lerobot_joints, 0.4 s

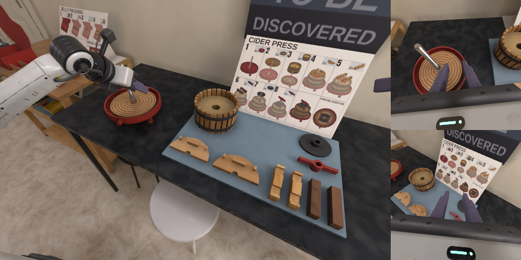R joints 63 75 -28 127 -100 77 34, 497 -286 325, 74 25 -62, 27 -96 -6, 38. L joints 54 57 -44 103 -127 70 30, 626 324 157, 69 -7 -72, -10 -99 0, 39. Torso joints 264. Base. Head 12 46. Camera 149 16 494, 68 14 -72, 21 -98 0
{"right_j1.pos": 62.5, "right_j2.pos": 75.0, "right_j3.pos": -28.2, "right_j4.pos": 126.7, "right_j5.pos": -100.1, "right_j6.pos": 77.4, "right_j7.pos": 33.9, "right_grip.pos": 30, "left_j1.pos": 54.4, "left_j2.pos": 57.1, "left_j3.pos": -43.7, "left_j4.pos": 102.9, "left_j5.pos": -126.9, "left_j6.pos": 70.0, "left_j7.pos": 30.4, "left_grip.pos": 30, "t1.pos": 263.6, "forward.pos": 0.0, "left.pos": 0.0, "turn_left.pos": 0.0, "pan.pos": 12.0, "tilt.pos": 45.9}

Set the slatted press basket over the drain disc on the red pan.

{"right_j1.pos": 70.8, "right_j2.pos": 49.1, "right_j3.pos": -44.9, "right_j4.pos": 124.6, "right_j5.pos": -129.7, "right_j6.pos": 94.1, "right_j7.pos": 54.8, "right_grip.pos": 30, "left_j1.pos": 55.7, "left_j2.pos": 50.4, "left_j3.pos": -45.8, "left_j4.pos": 100.2, "left_j5.pos": -128.7, "left_j6.pos": 66.6, "left_j7.pos": 25.9, "left_grip.pos": 30, "t1.pos": 263.7, "forward.pos": 0.0, "left.pos": 0.0, "turn_left.pos": 0.0, "pan.pos": 11.8, "tilt.pos": 46.0}
